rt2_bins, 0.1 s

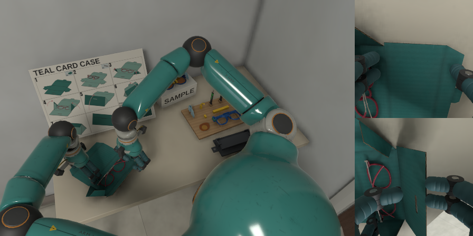R 435 29 67, -1 2 -100, -99 -11 0, 24, tips 0 -21 129, 12 20 130, -12 20 131. L 565 144 24, -1 -2 -100, 99 11 -2, 89, tips 0 55 145, 12 -51 148, -12 -51 147. Base. Camera 53 318 852, 37 -54 -76, -80 -60 3

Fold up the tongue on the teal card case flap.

0 128 128 128 128 128 128 206 128 128 128 128 128 128 128 128 128 128 128 128 128 128 128 79 128 128 128 128 127 128 128 127 128 128 128 128
